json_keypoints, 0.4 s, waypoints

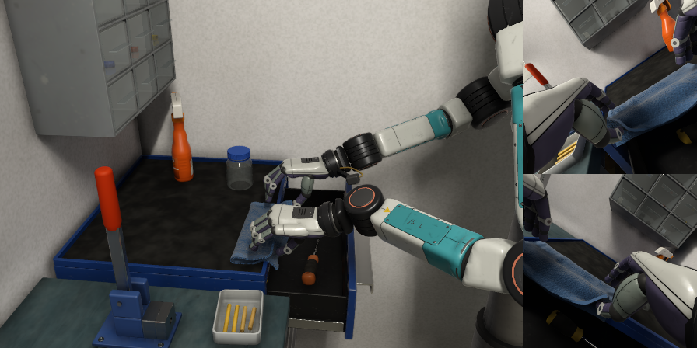R 475 236 193, 28 44 -86, 65 57 50, 38, tips 15 18 122, 21 71 122, 4 72 123, -12 71 119, -28 92 103. L 370 370 193, 46 23 -86, -67 -55 -50, 36, tips 15 -19 122, 21 -69 123, 4 -70 123, -13 -71 120, -27 -80 106. Camera -232 933 765, 66 -60 -45, -68 -73 -2
{"right": {"points": [442.0, 184.2, 295.8, 456.4, 219.9, 178.5, 494.1, 252.9, 207.5], "thumb": [15.4, 18.4, 121.8], "index": [21.2, 70.7, 122.3], "middle": [4.4, 71.8, 122.5], "ring": [-12.4, 70.6, 119.4], "little": [-28.1, 91.7, 103.2]}, "left": {"points": [314.7, 342.5, 295.5, 351.3, 354.3, 178.4, 388.6, 385.1, 206.6], "thumb": [15.0, -18.7, 122.2], "index": [21.0, -69.2, 122.7], "middle": [3.9, -70.1, 122.6], "ring": [-12.6, -70.9, 119.6], "little": [-27.5, -79.7, 106.5]}}

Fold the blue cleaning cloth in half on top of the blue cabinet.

{"right": {"points": [441.4, 184.7, 295.1, 454.8, 219.0, 178.0, 489.0, 249.1, 202.0], "thumb": [15.4, 24.1, 121.9], "index": [21.2, 74.7, 122.3], "middle": [4.5, 65.3, 122.5], "ring": [-12.4, 62.5, 119.4], "little": [-28.1, 87.5, 104.4]}, "left": {"points": [313.8, 342.7, 294.8, 351.6, 354.6, 179.5, 381.1, 379.2, 199.9], "thumb": [15.0, -26.4, 122.2], "index": [21.0, -64.3, 122.7], "middle": [3.9, -63.6, 122.6], "ring": [-12.6, -61.1, 119.6], "little": [-27.5, -67.1, 107.9]}}
